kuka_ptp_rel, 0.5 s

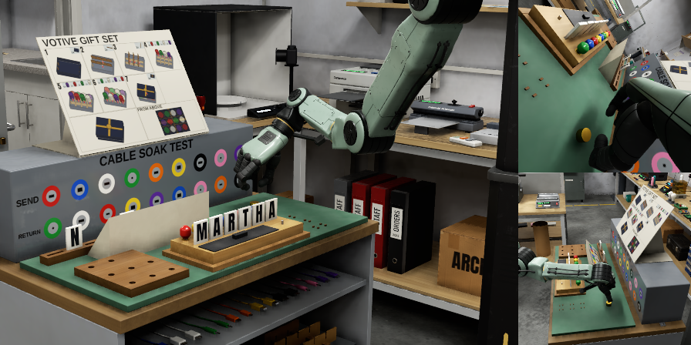R joints 35 34 65 45 -98 -115, 652 -224 73, 34 -1 -94, 17 98 6, 24, tips 22 26 128, 23 86 131, 8 52 89, -14 48 80. Torso joints 727. Base. Camera -462 1568 627, 51 -83 -24, -85 -52 1

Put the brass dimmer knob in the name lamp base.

PTP_REL {A1 0.58, A2 1.74, A3 -7.34, A4 -0.07, A5 3.51, A6 -4.43}
GRIP(24.1)
